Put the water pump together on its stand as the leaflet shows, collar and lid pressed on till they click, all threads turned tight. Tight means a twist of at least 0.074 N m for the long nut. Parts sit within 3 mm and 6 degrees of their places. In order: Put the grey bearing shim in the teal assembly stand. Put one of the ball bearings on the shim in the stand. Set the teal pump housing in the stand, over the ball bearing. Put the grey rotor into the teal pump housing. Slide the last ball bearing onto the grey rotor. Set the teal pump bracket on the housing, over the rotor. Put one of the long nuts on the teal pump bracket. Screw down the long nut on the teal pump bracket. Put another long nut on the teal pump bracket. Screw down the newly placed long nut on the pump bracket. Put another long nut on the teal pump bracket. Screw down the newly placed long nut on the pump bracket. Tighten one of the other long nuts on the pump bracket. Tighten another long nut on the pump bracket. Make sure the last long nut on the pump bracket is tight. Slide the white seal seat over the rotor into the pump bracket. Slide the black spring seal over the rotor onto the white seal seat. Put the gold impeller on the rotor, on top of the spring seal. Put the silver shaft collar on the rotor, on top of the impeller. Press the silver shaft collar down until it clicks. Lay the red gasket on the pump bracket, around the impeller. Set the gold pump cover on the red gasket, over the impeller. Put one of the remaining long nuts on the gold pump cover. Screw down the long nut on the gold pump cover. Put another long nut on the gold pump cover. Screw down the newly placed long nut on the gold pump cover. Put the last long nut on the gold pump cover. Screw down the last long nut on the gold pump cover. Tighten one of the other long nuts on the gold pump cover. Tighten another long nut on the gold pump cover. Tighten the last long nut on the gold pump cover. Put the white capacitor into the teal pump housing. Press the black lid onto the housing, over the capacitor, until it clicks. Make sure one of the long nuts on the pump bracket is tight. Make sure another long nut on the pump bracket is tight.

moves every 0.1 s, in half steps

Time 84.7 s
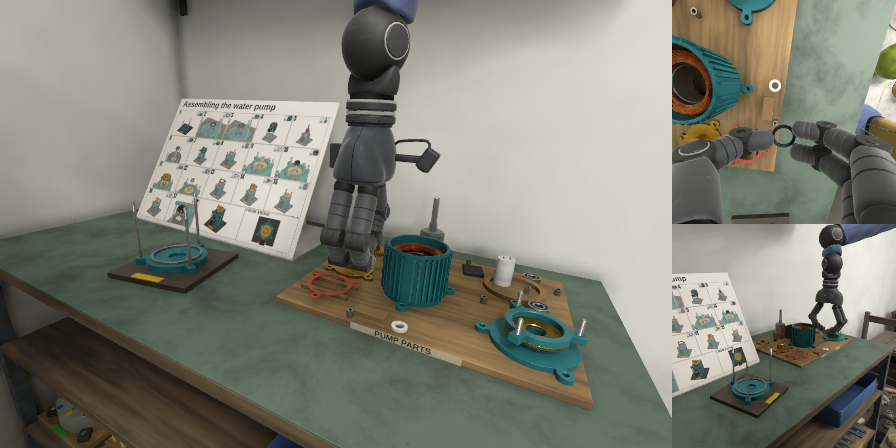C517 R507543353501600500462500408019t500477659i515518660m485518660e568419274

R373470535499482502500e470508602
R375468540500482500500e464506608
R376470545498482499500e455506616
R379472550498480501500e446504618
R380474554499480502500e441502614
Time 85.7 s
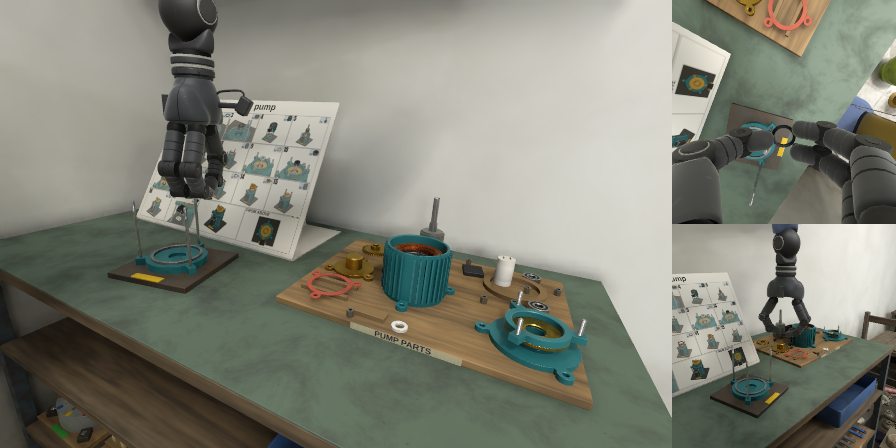C517 R443530382500600500496500400019t500477659i515518660m485518660e535416337

R402500569500482500500e408458592
R407514566499484502500
R428522552501488502500e426480559
R455530531502492501500
R479518515
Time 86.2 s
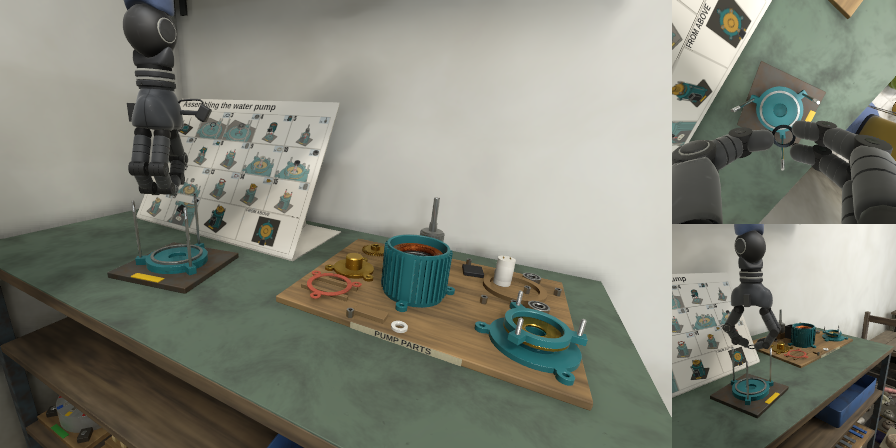C517 R422534398500600499509499400019t500477659i515518660m485518660e512408357

R491506502
hold
R499498498
R499500498502498501500
R496498499
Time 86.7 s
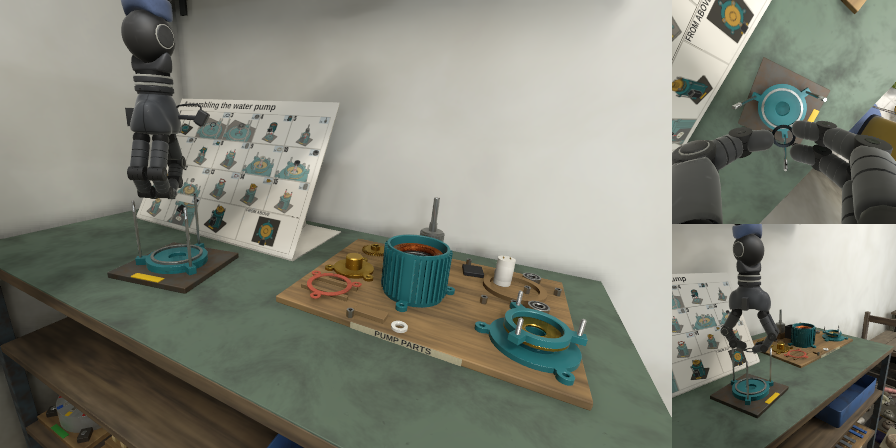C517 R422536399500600500510500400019t500477659i515518660m485518660e512409358

R500506500500500500500
R507526504
R509548505
R506562502
R501570498
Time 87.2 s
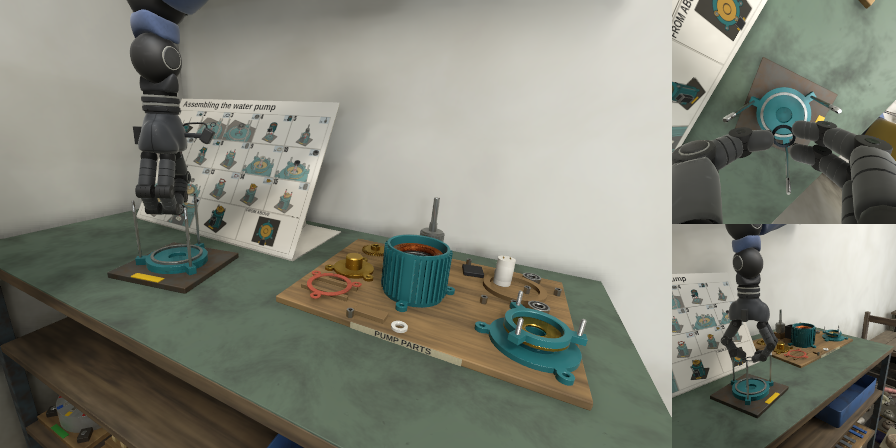C517 R423545400500600499510499400019t500477659i515518660m485518660e511415358

R497572497e489544503
R497568497
R496558499
R499544498
R499520498
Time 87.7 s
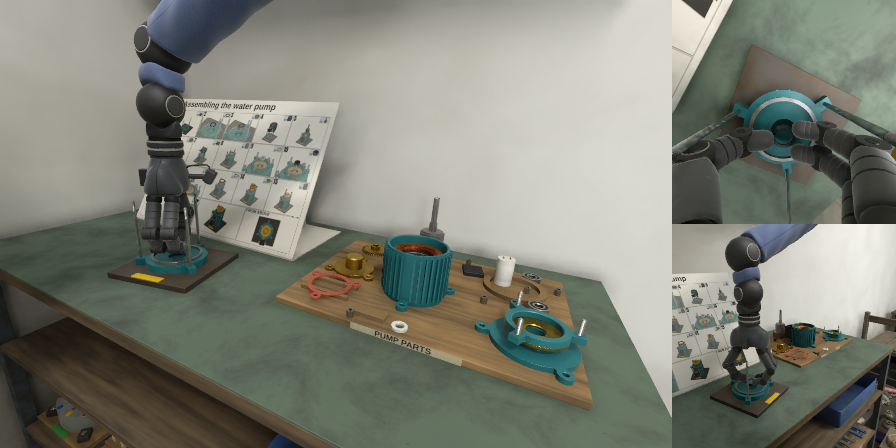C517 R423563400500600499510499401019t500477659i515518660m485518660e508426358

hold
hold
R498496499
R498498499
R498504501
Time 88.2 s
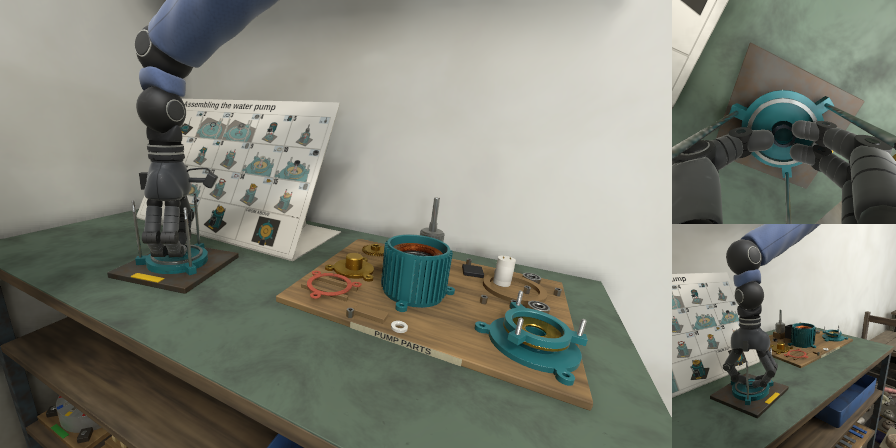C517 R423564400500600500510500400019t500477659i515518660m485518660e508426358

R498510499
R498512499
R498508499
hold
hold
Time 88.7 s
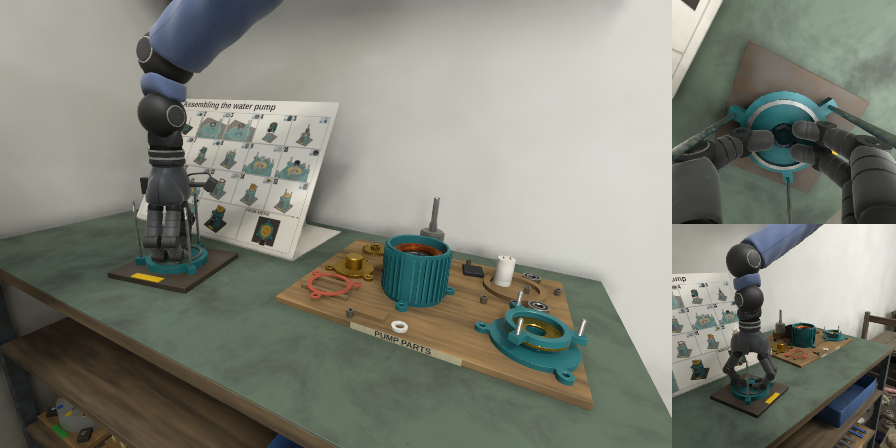C517 R423566400500600500510500400019t500477659i515519660m485519660e508428358

R498498499
R498496499t500503499i500498499m500498499
Rt500501500i500499500m500499500
Rt500499500i500501500m500501500
R497496497t500497500i500502500m500502500
Rt500496500i500504500m500504500
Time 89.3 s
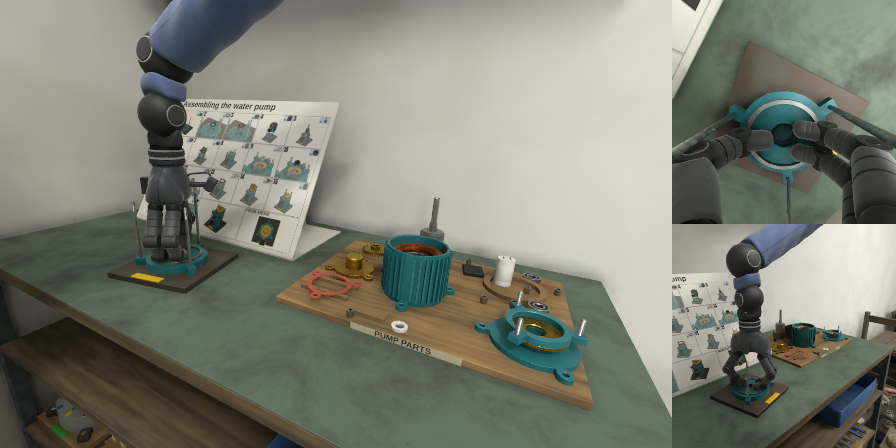C517 R423566400500600500510500400022t500475659i515520660m485520660e508428358

Rt500498500i500505500m500506500
Rm500504500
hold
hold
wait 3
R498460499
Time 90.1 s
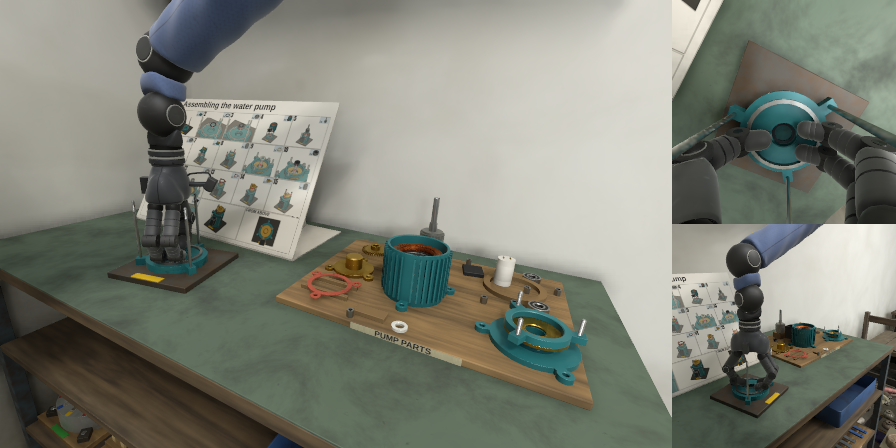C517 R423565400500600500510500400028t500474659i515524661m485524661e508428358

R498422499
R498400499e515438498
R501396496t500497500i500503500m500503500e516434496
R521394494498496499500t500493500i500507500m500507500e527430487
R545402488498494499500
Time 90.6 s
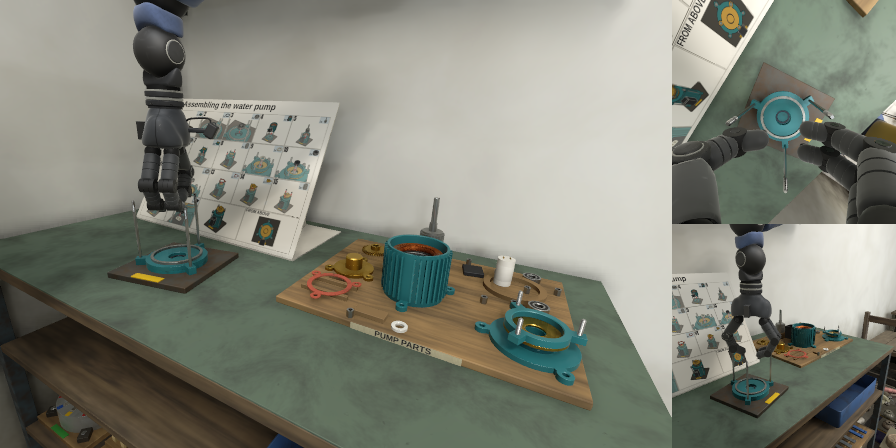C517 R427539399500600500512500401037t500469659i515529661m485529661e514411356

R580424482498490499500
R609446476498486499500
R625474472498482499500
R627490473498482499500e586482415
R626500475498482499500e574484418
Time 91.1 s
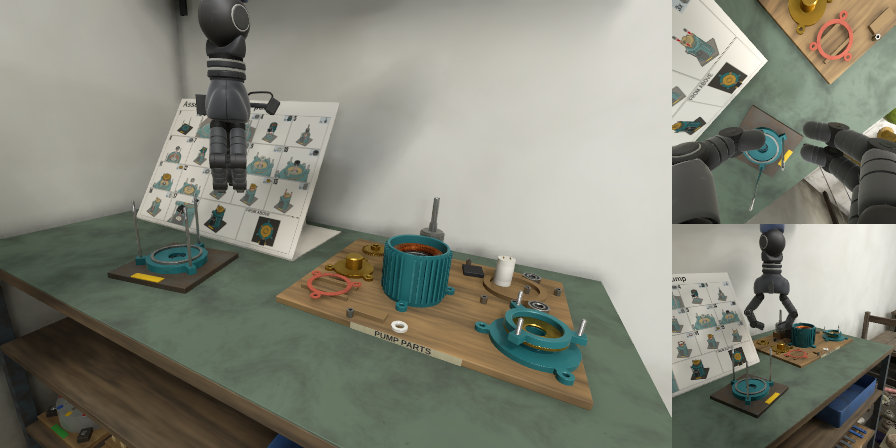C517 R458529393499600500526500403042t500467659i515531661m485531661e535402337

R628500477499482498500
R627500479501484498500
R629502480501484498500
R630502482500482500500e552498417
R629502486500482500500e543492425
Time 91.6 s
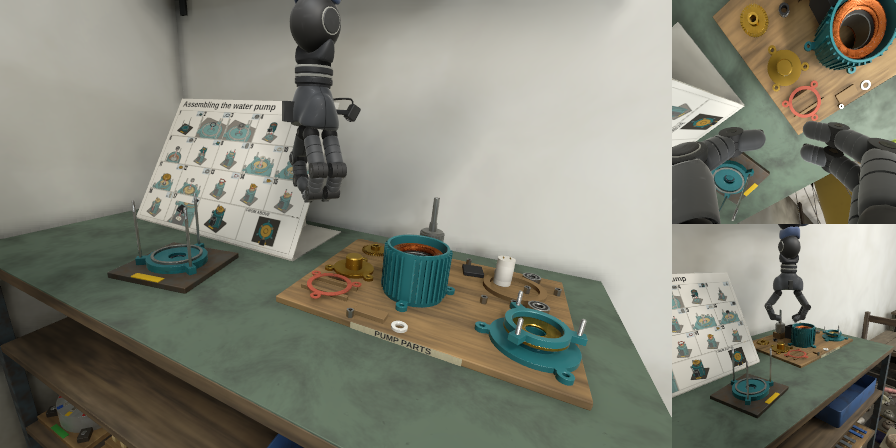C517 R493531388499600500542500409042t500467659i515531661m485531661e553400313

R628502490501482498500
R629502494501482498500
R629506494501482498500
R630504497501484498500e520500454
R629504501501484498500e515496465
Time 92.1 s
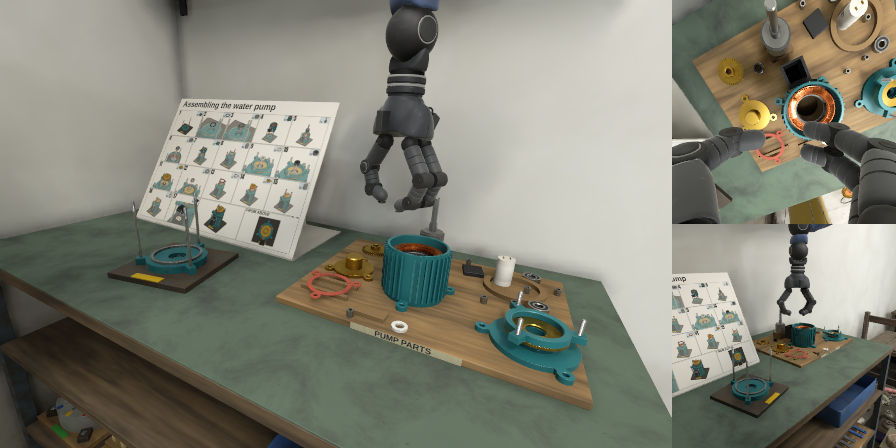C517 R529533387499600500556500417042t500467659i515531661m485531661e561399296

R628504505501482498500
R629506507501482498500
R629508509501482498500
R628512513501484498500e497506510
R623520514501484496500
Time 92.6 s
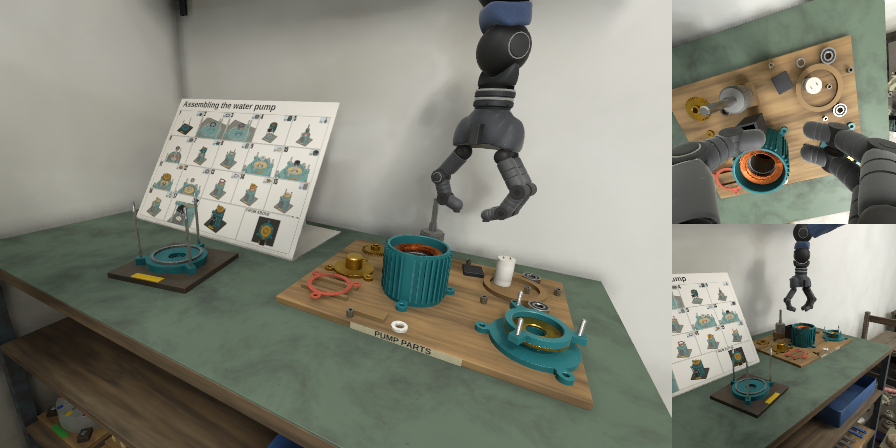C517 R565536389499600499569501428042t500467659i515531661m485531661e563399292

R617538514501484496500
R609560513501484498500
R600576513501486498500
R588584513501488496500
R566578509503492497500e472576552
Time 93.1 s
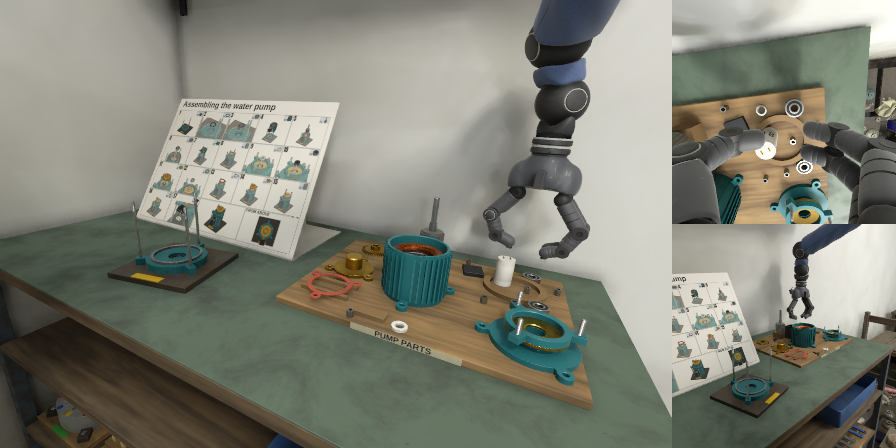C517 R594555393499600499578500438042t500467659i515531661m485531661e557410304

R540562506503494497500e476570539
R516534501e483546522
hold
hold
hold
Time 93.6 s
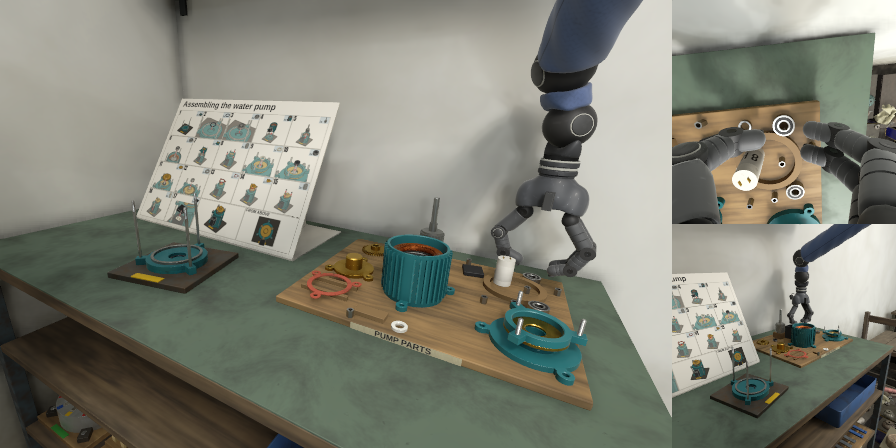C517 R598562393500600500580500439042t500467659i515531661m485531661e555418308

R496498499
hold
R496498499
R496498499
hold
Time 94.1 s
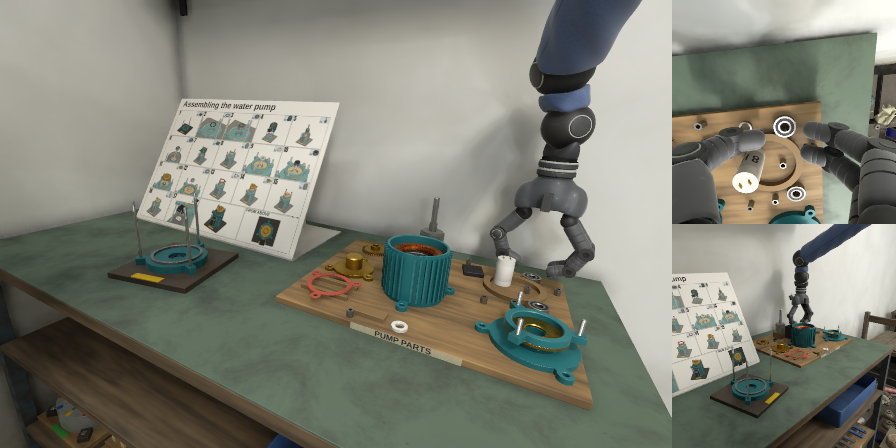C517 R598563394500600500580500439042t500467659i515531661m485531661e555418308

hold
hold
R499512502
R502526507
R501526504
R500516500
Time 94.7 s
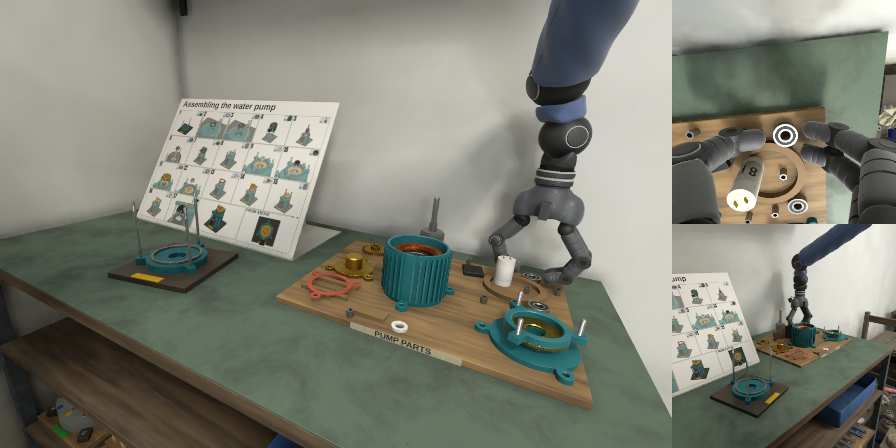C517 R598567395500600500580500439042t500467659i515531661m485531661e553422311

R497506497
hold
hold
Rt500501500i500495500m500495500
hold
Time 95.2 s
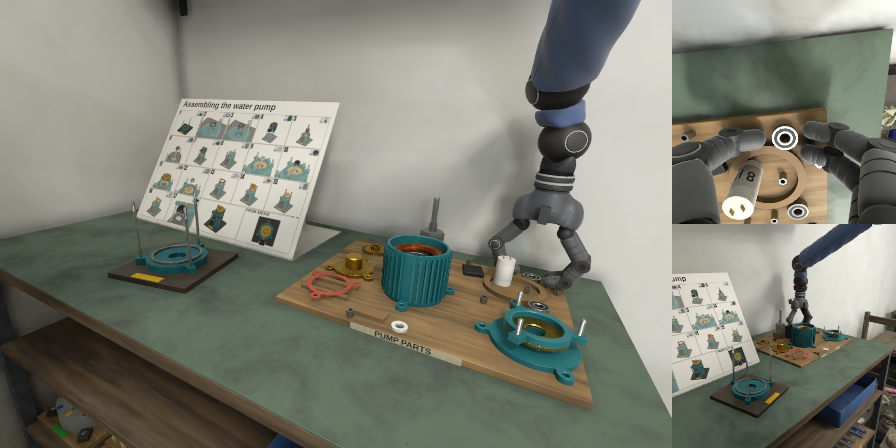C517 R598568395500600500580500439041t500467659i515530661m485530661e553423311

Rt500505500i500494500m500494500
Rt500506500i500494500m500494500
Ri500494500m500494500
Rt500503500i500494500m500494500
Rt500503500i500494500m500494500
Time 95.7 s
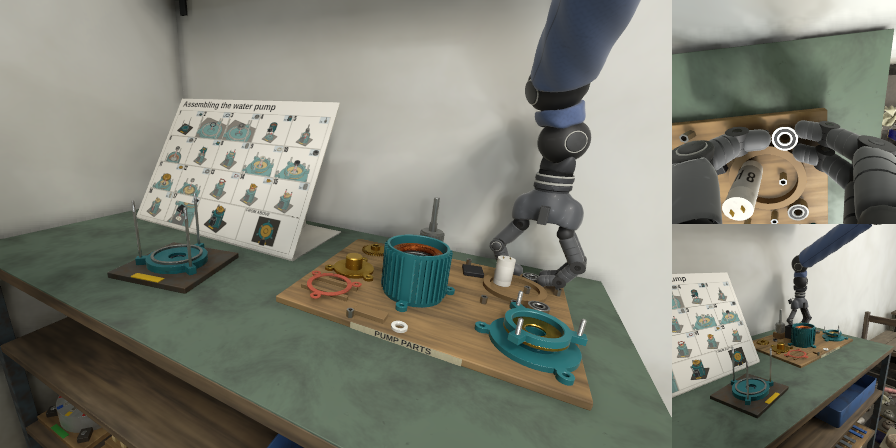C517 R598568395500600500580500439025t500473659i515521661m485521661e553423311

Rt500504499i500494499m500494499
Rt500500499i500499499m500494499
Rt500502498i500498498m500498498
Rt500505497i500496497m500496497
Rt500506498
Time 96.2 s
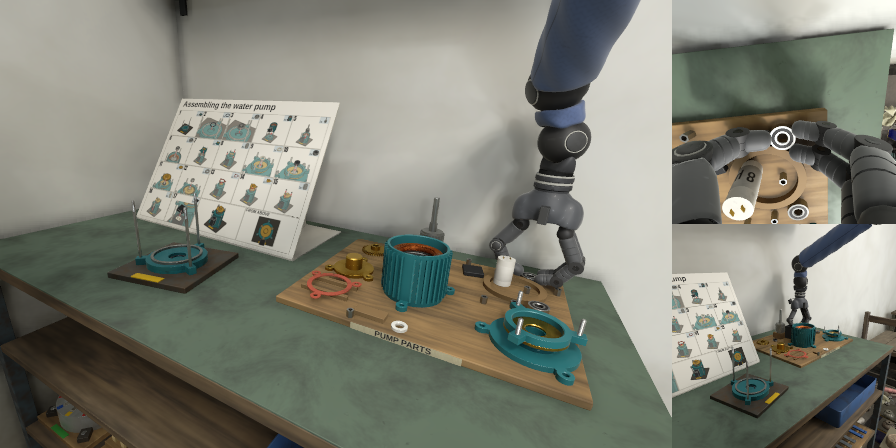C517 R598568395500600500580500439021t500474658i515518660m485518660e553423311

hold
Rt500506498i500495498m500495498
hold
R497494497
R497490497
R497488497
R497484497
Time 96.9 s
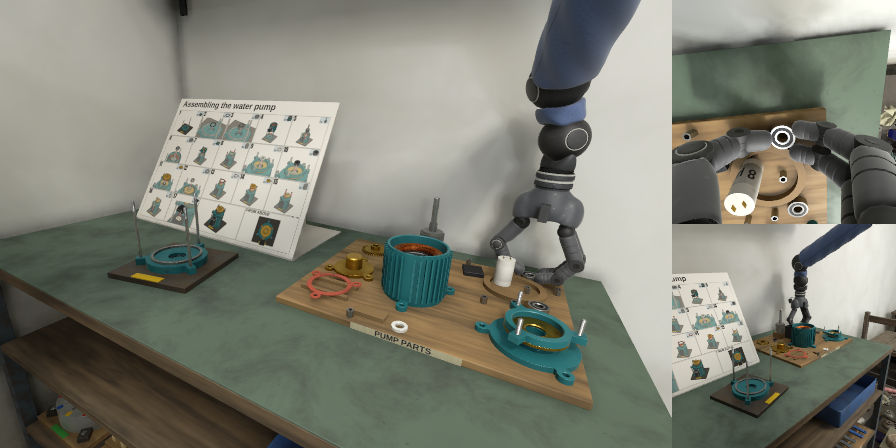C517 R598567395500600500580500439020t500475658i515518660m485517660e553422311

R496480499
R498474499
R499468498
R499468498
R497478497
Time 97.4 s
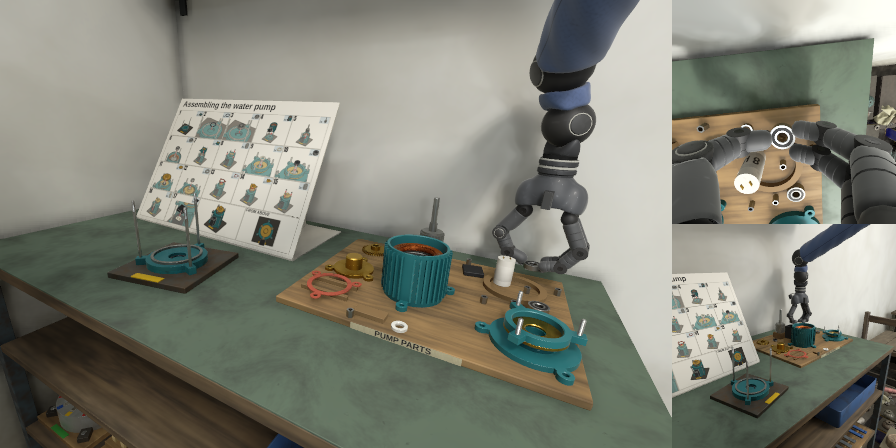C517 R598561395500600500580500439020t500475658i515518660m485517660e555418309

hold
hold
hold
hold
hold
R499492496
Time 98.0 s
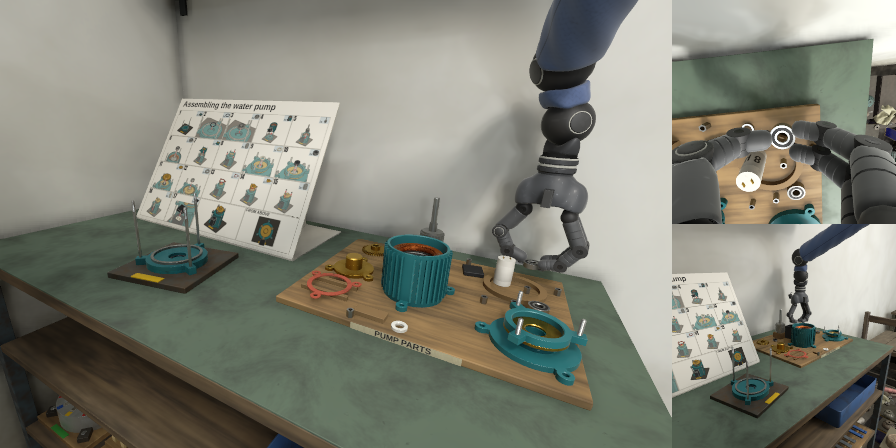C517 R598561395500600500580500439020t500475658i515518660m485517660e555418309

hold
R497494497
hold
hold
R476470495500502500500
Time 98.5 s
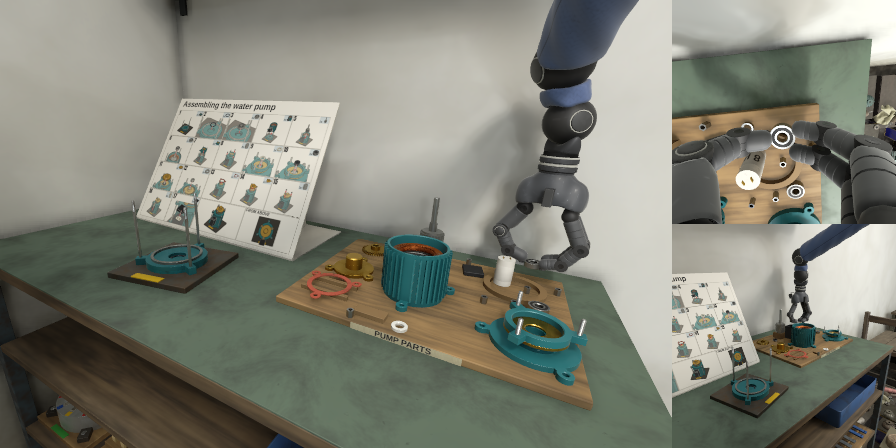C517 R598560395500600500580500439020t500475658i515518660m485517660e555418309

R453444490500506500500
R429424485500508500500m500495497
R409418483500510500500t500507498i500494498m500494497
R391424482500512500500t500507497
R380438481498514501500t500508497i500493498m500493497
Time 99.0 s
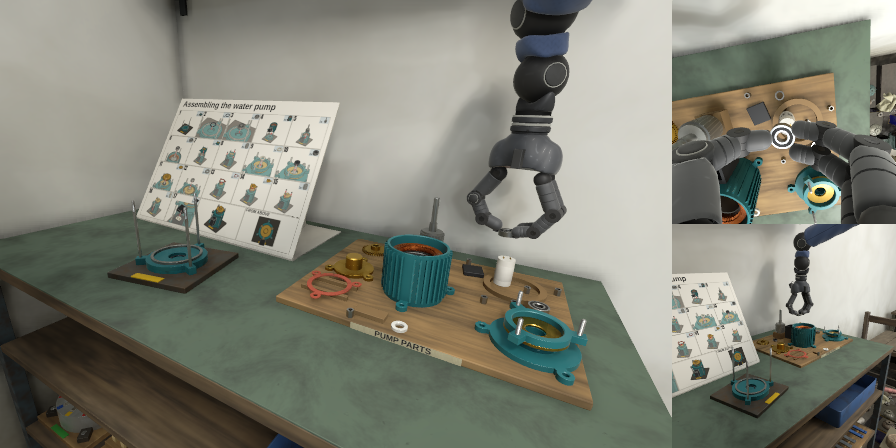C517 R578543392501600501574500433020t500475659i515518661m485517660e562406295

R374456483497514503500i500493497
R369472484497516503500e503492497
R367480486499516502500
R365484485499516502500
R365486485498516501500e491502524
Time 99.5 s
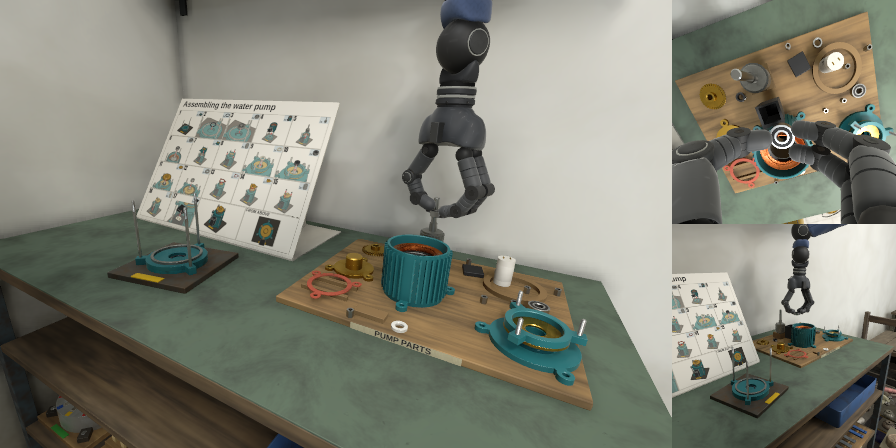C517 R544535388501600501564500423020t500475659i515518661m485517660e563403291

R363486491498514501500e487496536
R362488495499514504500e484500541
R363488497499516504500
R367490498498516501500
R366490502499516502500
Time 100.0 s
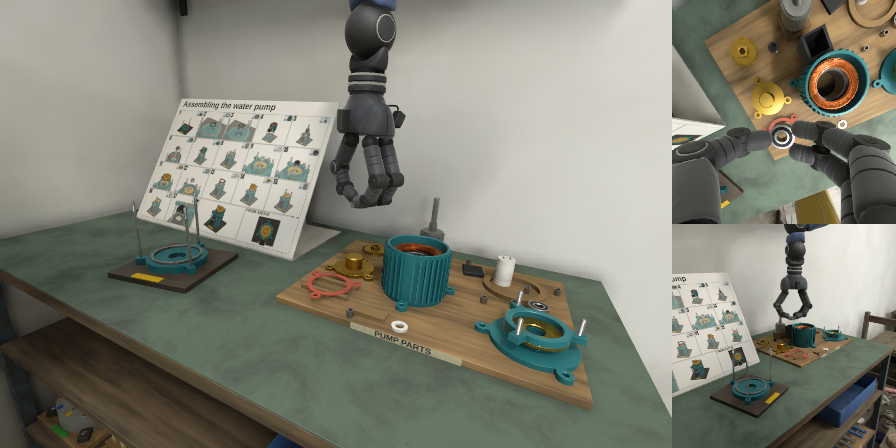C517 R508532387501600500552500415020t500475659i515517661m485517660e558403303

R365488506499516502500
R366488508500514500500
R365490512500514500500e450498583
R364492514499516502500e443496585
R366490517499516502500e438506584
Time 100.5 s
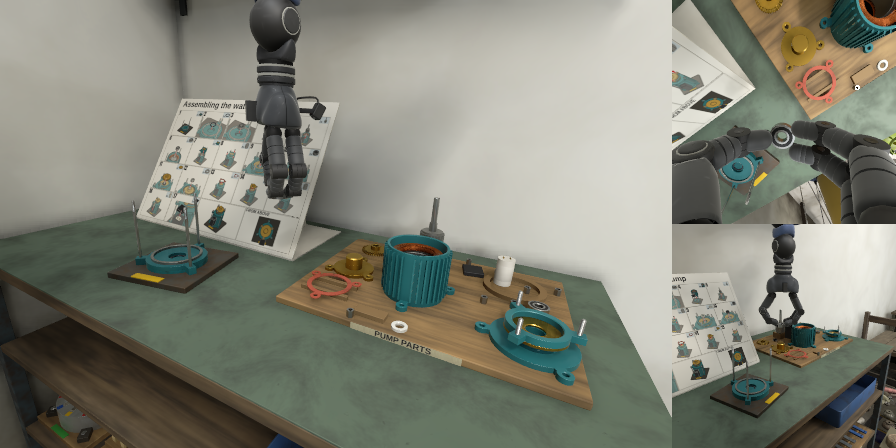C517 R472531390500600500539500408020t500475659i515517661m485517660e545404325

R369490520499514502500
R369492520500514500500
R369496520500516500500e421512585
R370502522499514502500e415514581
R381508523499512502500e415502575
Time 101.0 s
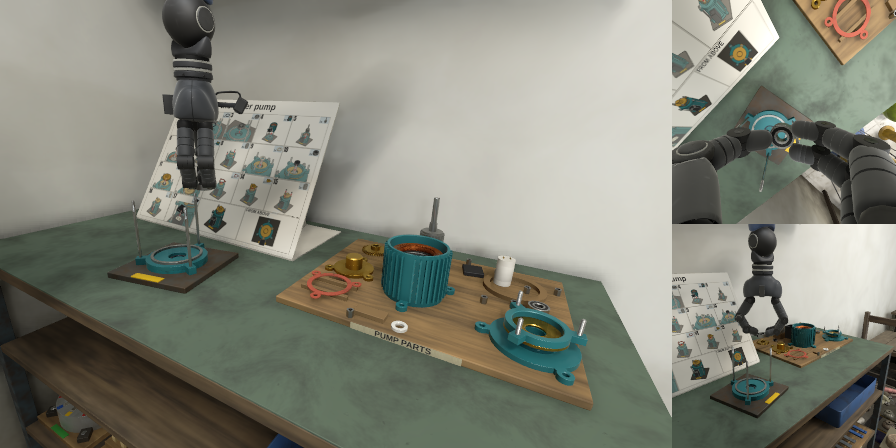C517 R437530397500600499525499403020t500475659i515517661m485517660e524407348

R412516516500510500500e429490558
R445522509502506501500e454496534
R475516501
hold
hold
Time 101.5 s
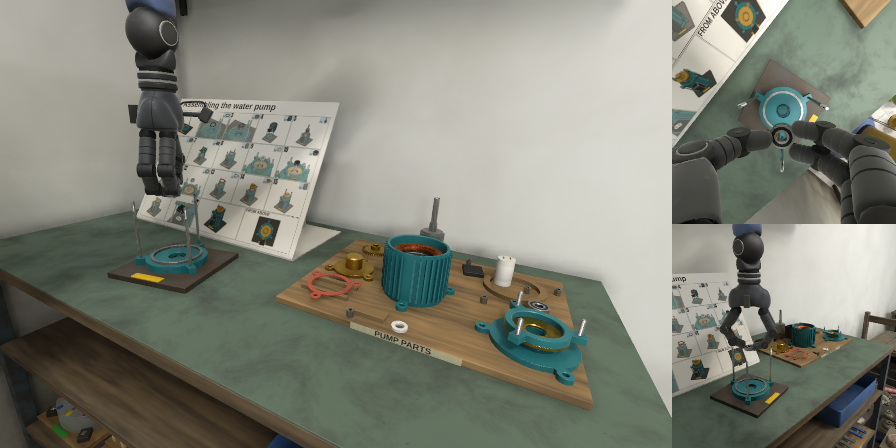C517 R423534399500600500521500402020t500475659i515517661m485517660e512406357

hold
hold
hold
hold
R498498499
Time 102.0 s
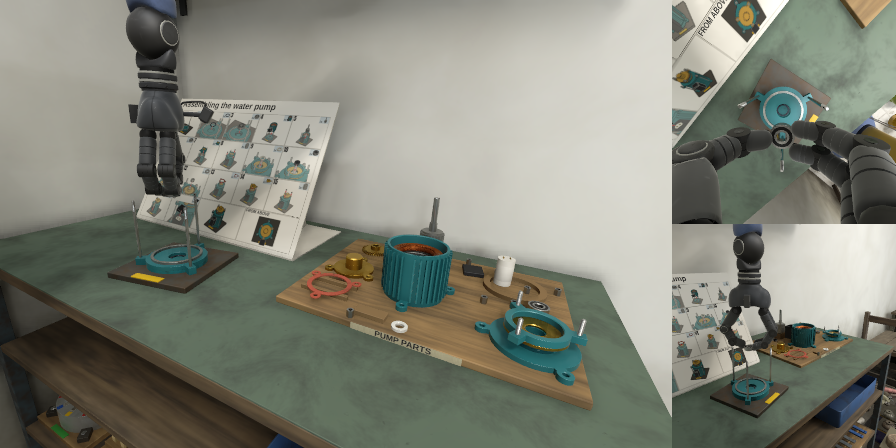C517 R423534399500600500521500402020t500475659i515517661m485517660e512406357

hold
hold
hold
R497532497
R497566495
R497584495500502500500
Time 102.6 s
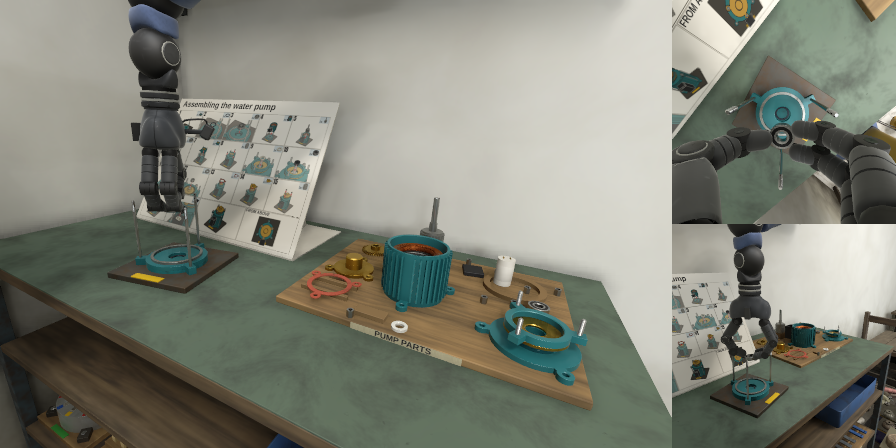C517 R423544399500600499521499402020t500475659i515517661m485517660e511411358

R499584498
R497580497e486550504
R497566497
R497536497t500508495m500495497
hold
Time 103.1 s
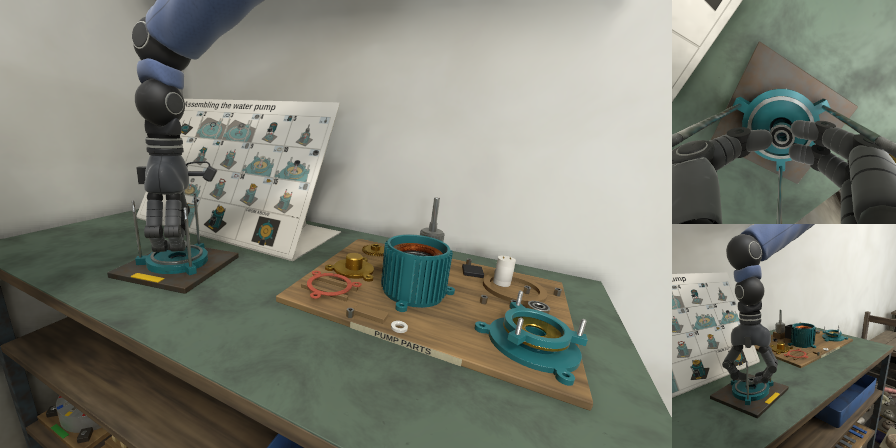C517 R423561399500600499520499402020t500475659i515517661m485517660e508423359

hold
hold
R498512501
R498526501
R498524499
